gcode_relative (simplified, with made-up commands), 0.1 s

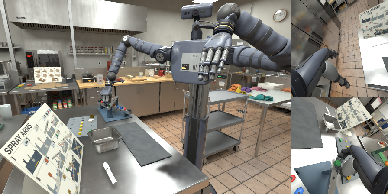R 362 -517 1030, 0 0 -100, 93 37 0, 16, tips 14 31 124, 24 63 125, 6 61 124, -10 40 59, -21 40 53. L 562 237 1328, 0 0 -100, -100 0 0, 96, tips 15 12 123, 21 -106 124, 4 -106 125, -13 -107 122, -28 -104 102. Base. Camera 1100 383 1392, -77 -58 -26, -60 80 1

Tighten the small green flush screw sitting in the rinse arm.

T1 G91 G1 X-0.3 Y-0.6 Z0.0 A-0.2 B0.1 C-4.2 S1.6
T1 M100 (thumb) -0.2 -1.1 0.5
T1 M100 (index) 0.1 0.5 0.9
